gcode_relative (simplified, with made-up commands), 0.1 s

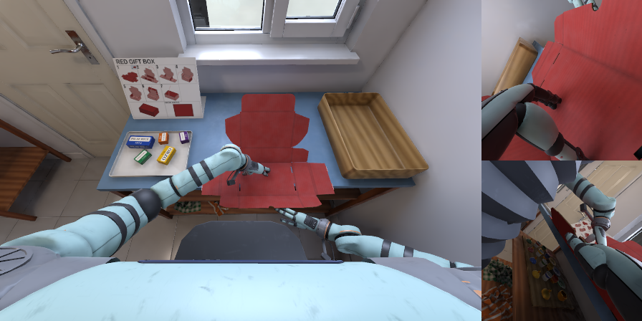R 213 -191 740, 24 36 -90, 51 74 44, 21, tips 47 87 62, 23 119 84, 6 123 92. L 394 -65 774, 18 -2 -98, 1 100 -2, 81, tips 12 11 103, 17 -89 104, 3 -88 105. Base. Head 0 56. Camera 95 -1 1410, 50 0 -87, 0 -100 0

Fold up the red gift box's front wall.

T1 G91 G1 X11.6 Y-1.1 Z8.3 A-2.6 B2.0 C0.1 S22.9
T2 G91 G1 X-0.4 Y0.0 Z0.2
T2 M100 (thumb) 1.2 0.1 0.6
T2 M100 (middle) 0.0 -0.5 1.2
